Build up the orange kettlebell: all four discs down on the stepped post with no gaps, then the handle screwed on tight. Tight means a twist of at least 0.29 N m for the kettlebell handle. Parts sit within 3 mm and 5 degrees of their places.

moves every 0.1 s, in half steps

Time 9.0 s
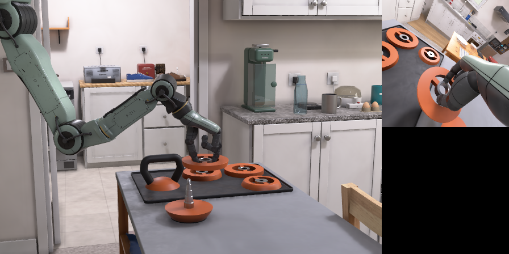C511 R509600638502600500599498514021t520529648i522583650m508554575r487552567e405585649

R464458407500510500500t505533489
R465462405500510502500
R465468405500510502500
R467476412500510500500
R469488422
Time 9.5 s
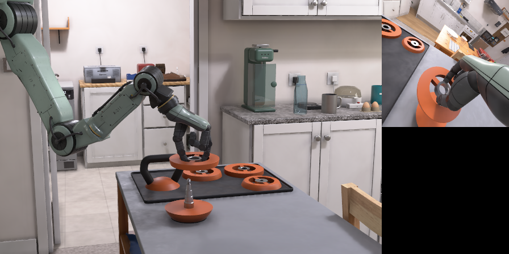C511 R500593612502600500600498505021t520528648i522583650m508554575r487552567e404583638

R477498442
R485506462498502502500
R491508482
R495504493500500500500
R496498499
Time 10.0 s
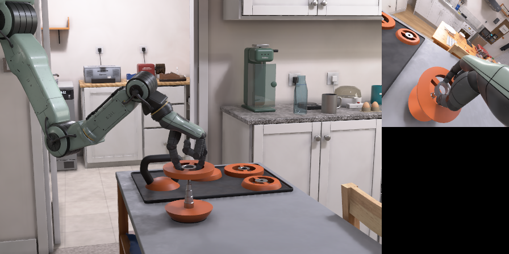C511 R497597602501600500600499504021t520528648i522583650m508554575r487552567e402583635

hold
hold
Rt505533489
hold
hold
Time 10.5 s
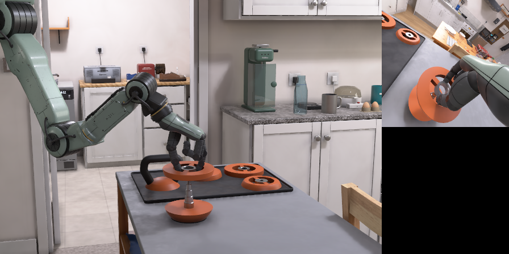C511 R496597602501600500600498504021t521528648i522583650m508554575r487552567e402583635

R498490502
R495488503
hold
R498488502
hold
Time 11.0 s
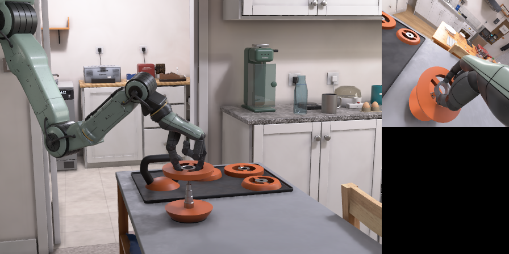C511 R496597603502600500600498504021t522528648i522583650m508554575r487552567e402584635

hold
R498496500
R498504498
R498516498
R498526498
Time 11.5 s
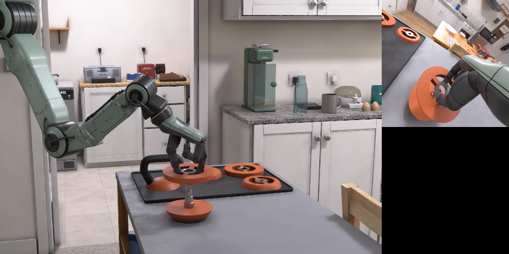C511 R496600602501600500600499504021t522528648i522583650m508554575r487552567e401584636

R498536500
R498540502
R498540502
R498538502
R498530502
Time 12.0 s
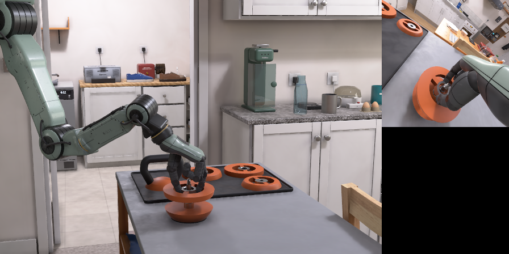C511 R497614602501600500600499504021t522528648i522583650m508554575r487552567e397586638

R498522502
R498512500
R498506500
R498504502
R498504502
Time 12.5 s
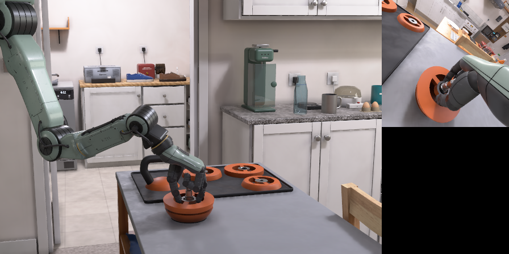C511 R497620602502600500600498504021t522528648i522583650m508554575r487552567e395587639

R498506502
R498508502
R498506502
R498508502
hold
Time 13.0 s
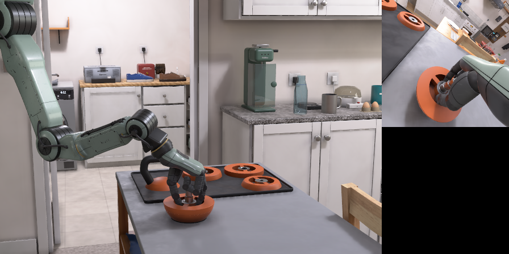C511 R497622602502600500600498504021t523529648i522583650m508554575r487552567e395587639

hold
R498512502t501517496i501483495
R498510502t500501500i500499500
R498508502t500499500i500501500
R498506502
R498504502t500499500i500500499
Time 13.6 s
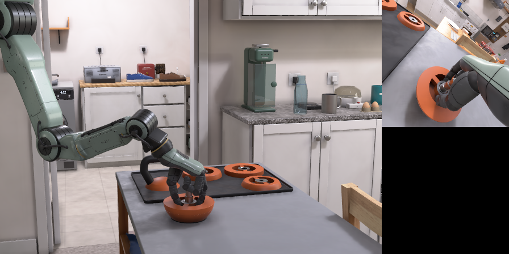C511 R497622602502600501600498504024t523527648i522586650m508554575r487552567e395588639

R498500502t500499500i500501500
R498498502t500498500i500502500
R500492502t500497500
R500480502
R500464502
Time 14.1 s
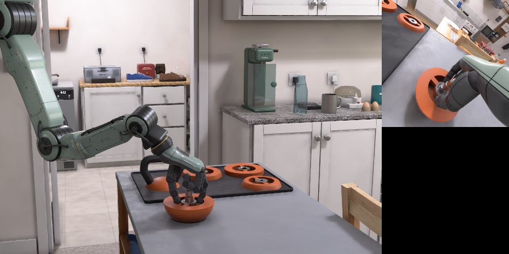C511 R496619602502600501600498504028t523524648i522588650m508554575r487552567e395587639

R500440502t500500499i500499500m500500499
R500424502t499500500i499499500m500499504r500498503
R503426507t498501500m500499506r500498506
R509440516i499500500m500498509r500497508
R522460543t498501501i499500500m500499509r500498508
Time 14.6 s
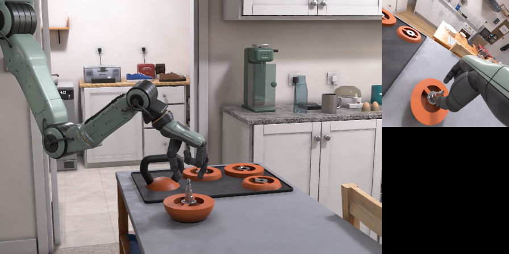C511 R498601605502600500600498504026t521524648i521587650m508552583r487549574e400585637

R533482570500496500500m500500507r500499506
R541494588500494500500i499500500m500500505
R544500593500492500500r500500502
R544504593500490500500
R544504593500490500500
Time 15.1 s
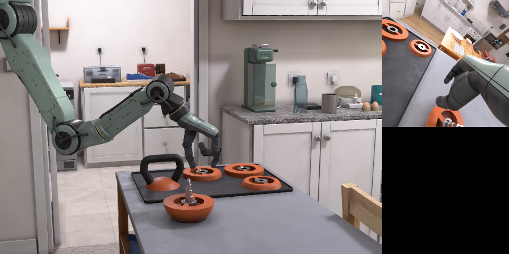C511 R509601629501600500599499511026t520525649i520587650m508552589r487548579e406584645

R544506593500492500500
R544508595502492498500
R544510593502490498500
R544510593500490498500
R545510591500490498500
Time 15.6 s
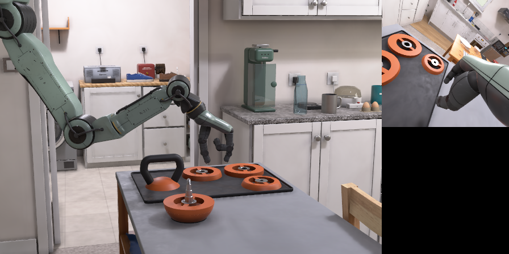C511 R521603656501600500598499519026t520525649i520587650m508552589r487548579e412581654

R542512592500490498500
R542512592500490498500
R544514593500490500500
R545514591500492498500
R545516591502492498500
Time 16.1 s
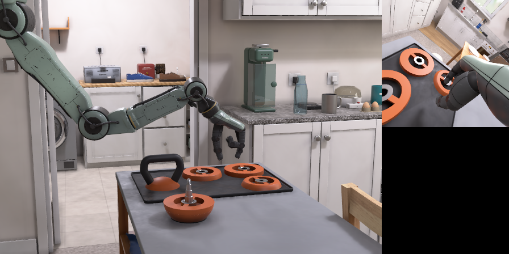C511 R532607681501600500596499528026t520525649i520587650m508552589r487548579e421576663

R542518592502490498500
R543518590500490498500
R543522590500492498500
R543524589500494498500
R540526582500496498500
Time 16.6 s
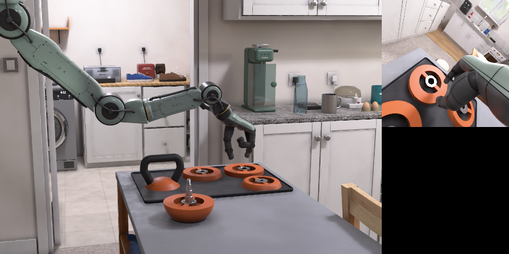C511 R543613707500600500594500535026t520525649i520587650m508552589r487548579e432566674

R533526568
R522524543
R512520521
R505512507
R500504500
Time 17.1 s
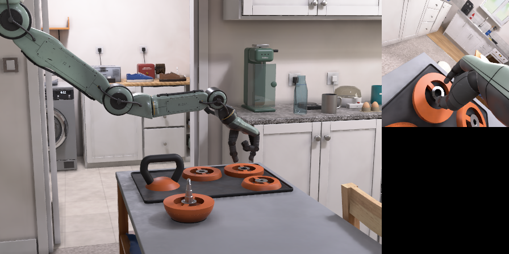C511 R548618715501600500593499536026t520525649i520587650m508552589r487548579e437559680

hold
hold
hold
hold
R502500498
R502502498
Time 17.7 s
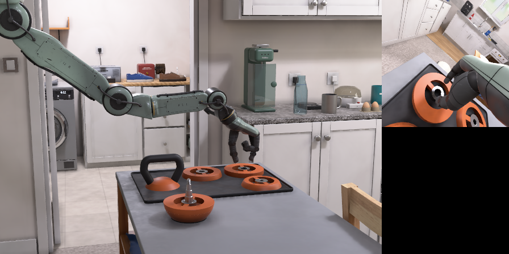C511 R548618715501600500593499535026t520525649i520587650m508552589r487548579e437559680

R502502498
hold
hold
hold
R498512500500498500500
R496526499
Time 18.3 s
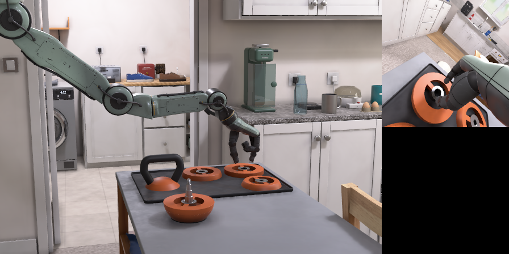C511 R548620715501600500593499536026t520525649i520587650m508552589r487548579e437559679

R498536500
R500538500500498498500
R500532500
R498522500500500500500
R500510500
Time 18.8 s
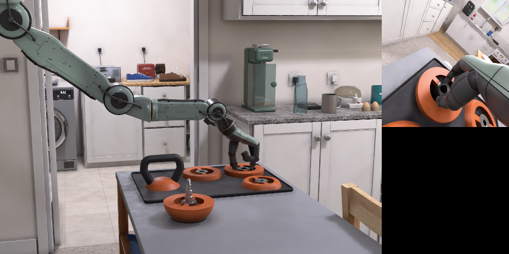C511 R548628715502600501593498537024t520526649i520587650m508552589r487548579e438558679

hold
R498504500t499499500
hold
Rt499502500i500498500
Rt500505500i500495500
hold
Rt500506499i500494499
Rt502519495i503481495m500501497r500500497
Rt503531490i505469490m500500496r500500496
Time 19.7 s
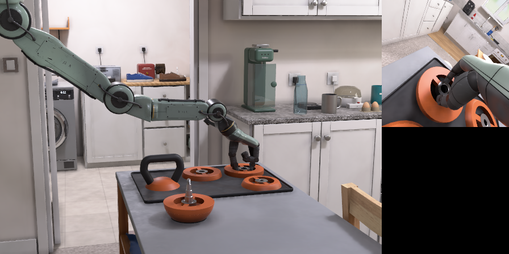C511 R548629715501600500593499537021t520529649i520585650m508552587r487548578e438558679

Rt503534488i506466488
Rt503535488i506465488m500500496r500500497
Rm500500496r500500497
Rm500500496r500500497
Rm500500496r500501497
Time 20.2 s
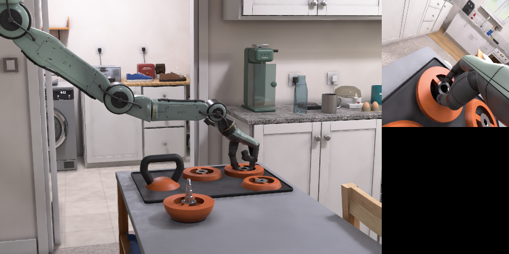C511 R548629715501600501593499537019t520530648i521585650m508552581r487549573e438558679

Rm500500496r500501497
R500498500
R500494502m500501497r500501497
R500490502
R500488500
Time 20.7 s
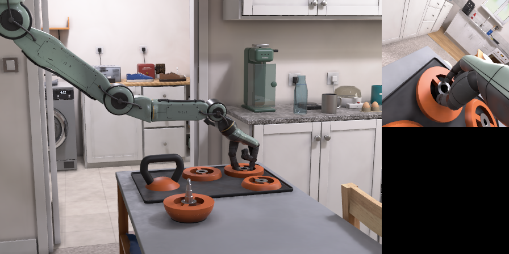C511 R547628715501600500593499537020t520530649i521585650m508553576r487550569e437558679

R500484500m500501499r499502499
R500482500
R502480500
R502476500
R502472500
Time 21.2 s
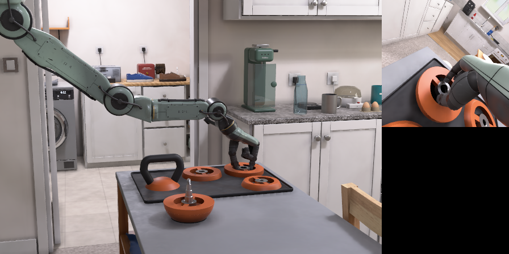C511 R548627715501600500593499537020t520530649i521585650m508554576r486552568e437559679

R500470500
R498456498
R495452495
R493454486
R485458474
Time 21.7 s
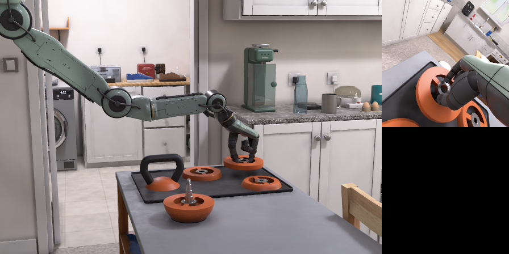C511 R547620713501600500593499537020t519530649i521584650m508554576r486552568e436561678

R481454461
R474454448
R467456432500504500500
R461454422502506500500
R457456413502508500500t504534488
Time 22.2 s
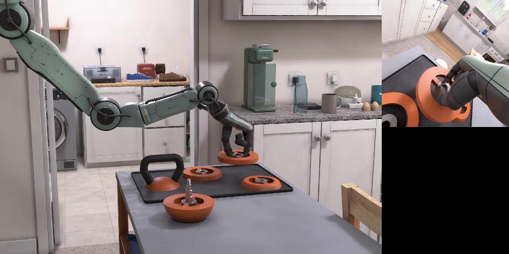C511 R539610696502600501594498534020t519530649i521584650m508554576r486552568e428570671

R455458409500510500500
R454462407500510502500
R454464407500510502500
R452466406500510502500
R452468406500512502500
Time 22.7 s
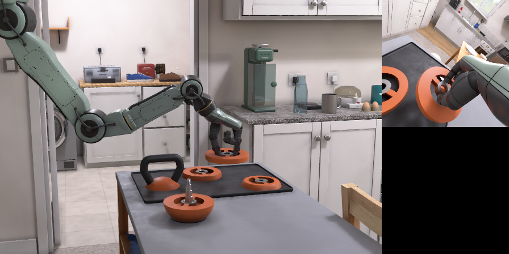C511 R527603670502600501597498525020t520530649i521584650m508554576r486552568e419578661

R454470405500512502500t505535488i504466488
R454472405500510502500
R452474404500510500500
R452474406500510500500
R452474404500510502500
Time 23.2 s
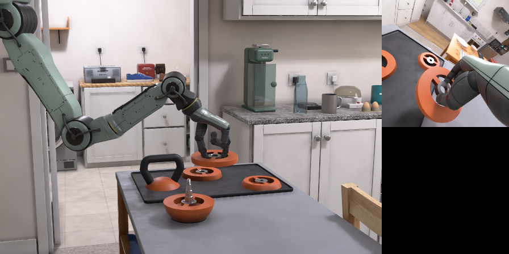C511 R516599644502600501599497515021t521530649i520584650m508554576r486552568e411582651

R452476404500512502500
R452478404498512502500
R454478407498510502500
R454480407500508500500
R454484409500508500500
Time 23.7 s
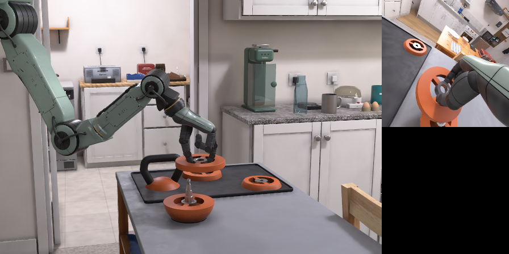C511 R504596618502600501600498505021t521529649i520584650m508554576r486552568e406584642

R458486418
R465488433
R473492452
R482494468t502535488
R489496483
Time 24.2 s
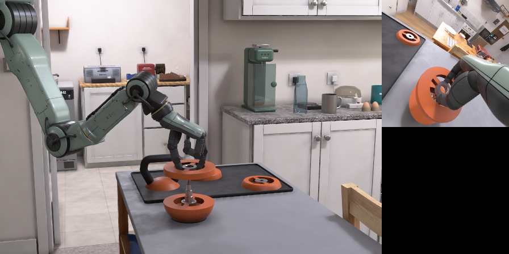C511 R497596603502600500600498504021t521529649i520584650m508554576r486552568e402583636

R495494493
R496492499
hold
R498488502
hold
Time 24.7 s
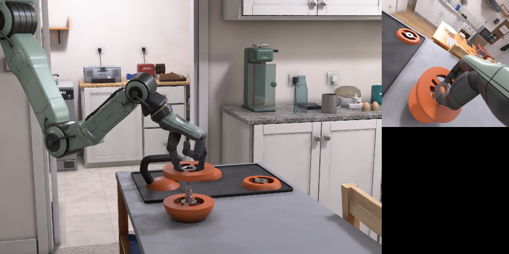C511 R496597602502600500600498504021t521529649i520584650m508554576r486552568e402584635

hold
hold
R495488503
R495486503
R495486503
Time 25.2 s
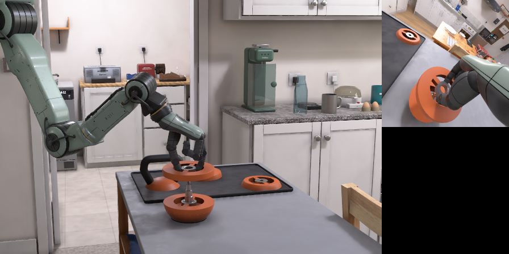C511 R496597603502600500600498504021t521529649i520584650m508554576r486552568e402584635

hold
Rt501535488
hold
R498492500
R496496499
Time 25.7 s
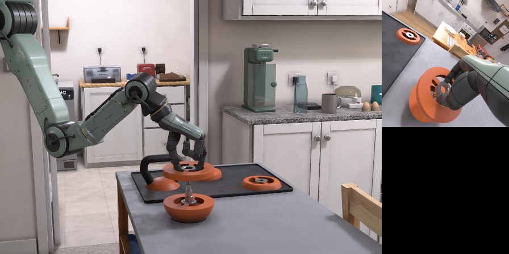C511 R496597603502600500600498504020t519530649i520584650m508554576r486552568e402584635

R496508499
R496520501
R496532501
R498538500
R498538502
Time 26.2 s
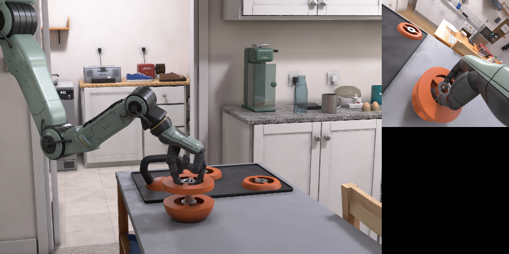C511 R496608602501600500600499504020t519530649i520584650m508554576r486552568e398586637

R498528502
R498518502
R498510502
R498504502
R498504502
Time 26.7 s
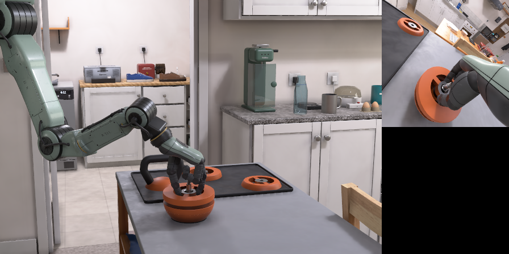C511 R496615603502600500600498504020t519530649i520584650m508554576r486552568e396587639

R496508501
R496506501
R496508501
R496510501
R496504501
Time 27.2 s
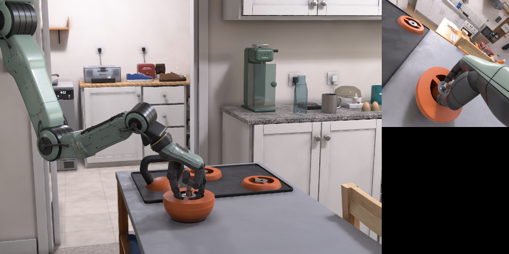C511 R496618602502600501600498504020t520530649i520585650m508554575r486552568e395587639

hold
R496502501
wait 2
R496508501t501519495i503480495
R496506501t500502500i500498500
R496502501t500499500i500501500
R496500501
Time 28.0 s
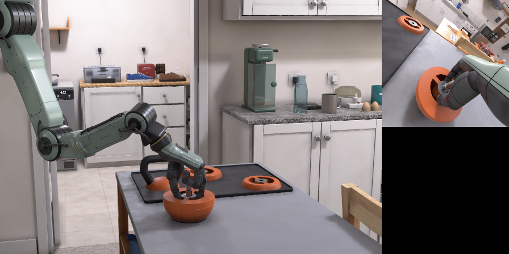C511 R496618602502600501600498504023t520529649i519587650m508554575r486552568e395587639

R498500502t500499500i500500499
R498496502t500499500
R498494502t500497500i500502500m500500499
R498490502t500496499m500500499
R498478502t500496500
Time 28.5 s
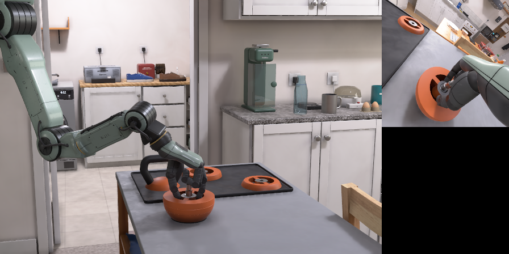C511 R496616602502600500600498504026t520527648i519590650m508554575r486552568e395587639

R500464502
R500446502t499498501i500498500m500498514r501496512
R501432504t500503500i501496500
R504440521t500508499i501492499m500499509r501498507
R507460544t500502500i500498500m499501504r500500503
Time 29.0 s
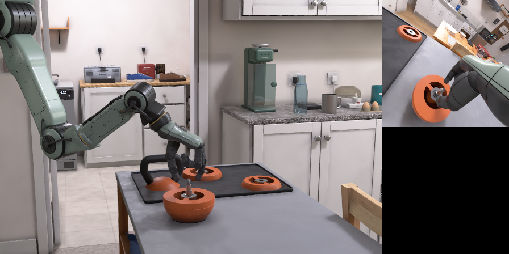C511 R496602605502600500600498504023t520527649i520586650m508552588r487548579e399585638

R510476571t500498500i500501500
R514488593500502500500i499503500
R513496603m500500501
R513500603502502500500
R514502601
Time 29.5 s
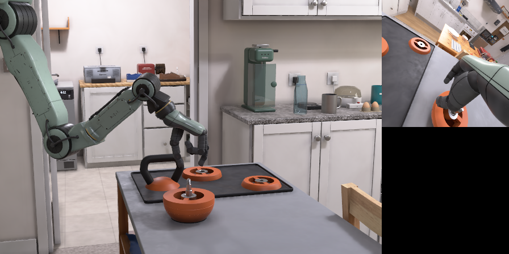C511 R499599629502600500600498502025t520525649i520587650m508553590r487548580e399588648

R514504601500502500500
R513508603
R515508603
R514510601502502500500
R514512601
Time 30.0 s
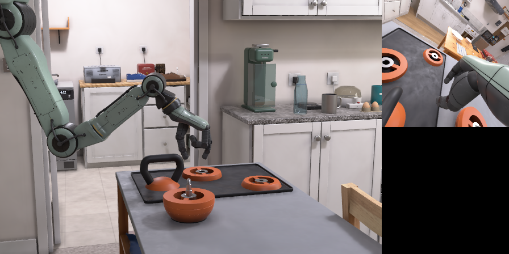C511 R502601657502600500600498500026t520525649i520587650m508553590r487548580e398589658

R514514601
R514516601
R514520601500502500500
R514522599
R513528597
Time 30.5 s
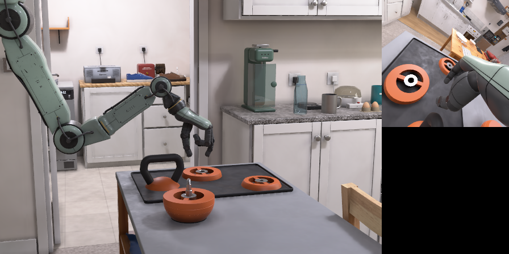C511 R505606685501600499600499499026t520525649i520587650m508553590r487548580e399588668

R514532593
R510538582502502498500
R509542567
R506538542
R503528517
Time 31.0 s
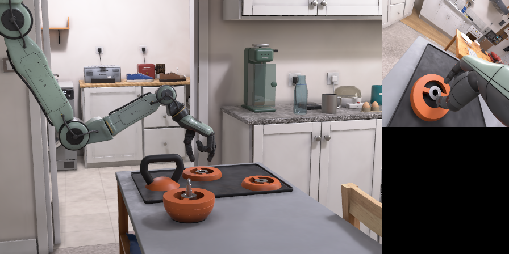C511 R508616705501600500600499498026t520525649i520587650m508553590r487548580e400587675

R499514504
hold
hold
hold
hold
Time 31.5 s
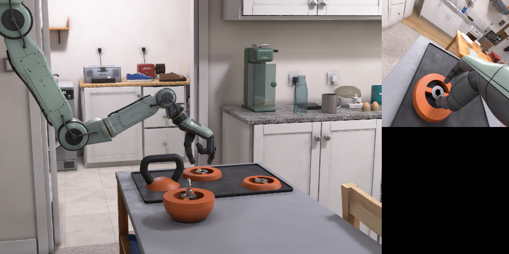C511 R508618706502600500600498498026t520525649i520587650m508553590r487548580e399588675

R503502496
hold
hold
hold
R500514502
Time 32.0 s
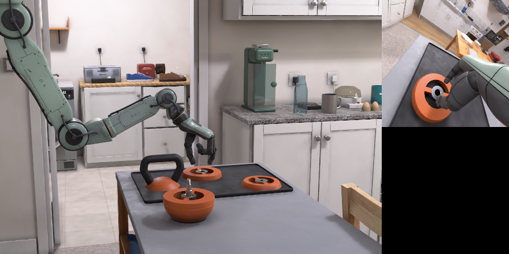C511 R508619706502600500600498498026t520525649i520587650m508553590r487548580e399587675

R500528502
R500536500
R500538500
R498534500
R498524500
